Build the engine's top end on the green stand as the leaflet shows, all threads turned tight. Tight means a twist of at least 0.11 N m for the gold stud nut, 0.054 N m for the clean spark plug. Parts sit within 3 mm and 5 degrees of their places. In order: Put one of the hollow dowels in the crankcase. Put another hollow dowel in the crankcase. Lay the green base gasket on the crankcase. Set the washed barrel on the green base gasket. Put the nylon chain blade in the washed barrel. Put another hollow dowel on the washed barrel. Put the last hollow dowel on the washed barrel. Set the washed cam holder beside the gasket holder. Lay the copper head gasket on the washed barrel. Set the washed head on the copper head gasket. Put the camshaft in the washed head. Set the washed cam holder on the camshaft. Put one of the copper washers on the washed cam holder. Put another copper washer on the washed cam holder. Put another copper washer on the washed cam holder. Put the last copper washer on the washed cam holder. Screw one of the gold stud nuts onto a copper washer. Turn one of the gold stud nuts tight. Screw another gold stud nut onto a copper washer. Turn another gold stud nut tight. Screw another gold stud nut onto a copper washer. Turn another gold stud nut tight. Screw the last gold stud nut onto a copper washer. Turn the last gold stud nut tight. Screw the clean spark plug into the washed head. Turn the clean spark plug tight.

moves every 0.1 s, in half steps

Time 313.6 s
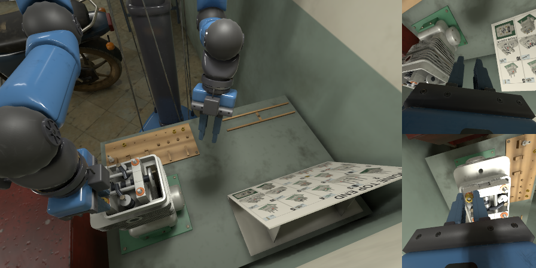C557 R447603274500600499464501593020e421557349 L501610315489591459597500475023e506588413

R499500502500394500500
R499500502500396500500
R500500500500420500500
R500500500500462500500
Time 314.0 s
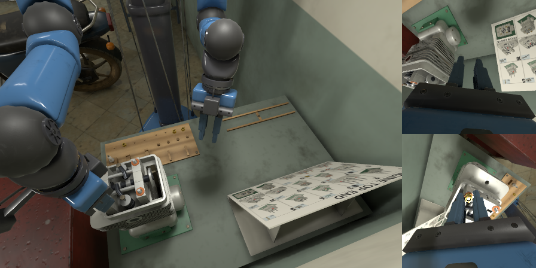C557 R447603274500600499414500552020e421557349 L501610315489591459597500475023e506588413

hold
hold
R500498500500500500489
hold
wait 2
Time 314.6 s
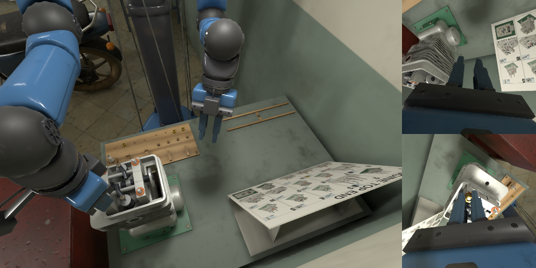C557 R447603274500600499414501550013e421557349 L501610315489591459597500475023e506588413

R499500502
hold
R499500502500508500495
R499500502500546500500
R499500502500584500500
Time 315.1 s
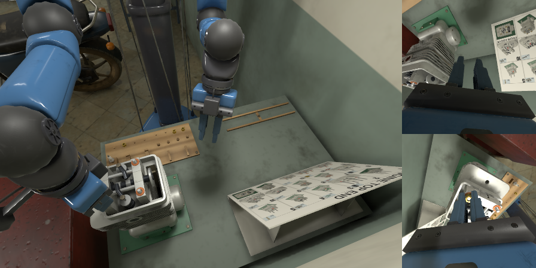C557 R447603274500600499418501557013e421557349 L501610315489591459597500475023e506588413

R499500502500600500500
R499500502500604500500
R499500502500604500500
R499500502500604500500
